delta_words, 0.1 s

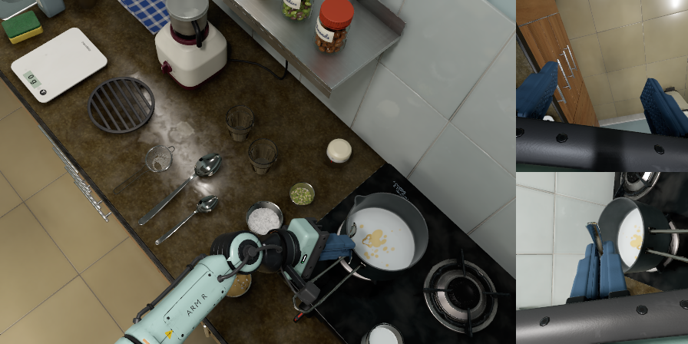R 197 895 283, 85 48 22, -28 77 -58, 6. L -547 891 331, 0 100 0, -95 0 -30, 94. Camera 1250, 5 90 43, 100 -5 0

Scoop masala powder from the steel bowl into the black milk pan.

R left 63 down 14 near 21 tipaway 17 cw 12 tipleft 6 close 6 L right 0
